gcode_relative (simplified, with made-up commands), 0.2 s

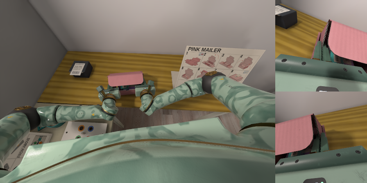R 459 -89 885, 95 -3 -30, -4 -100 -3, 2. L 461 115 883, 95 2 -31, 4 -100 5, 2. Base. Head -8 62. Camera 122 -9 1377, 47 -7 -88, -14 -99 0

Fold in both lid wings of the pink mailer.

T1 G91 G1 X0.1 Y-0.4 Z0.3 A0.2 B0.1 C0.3 S0.3
T2 G91 G1 X0.1 Y0.2 Z-0.4 A0.0 B0.0 C0.0 S0.0
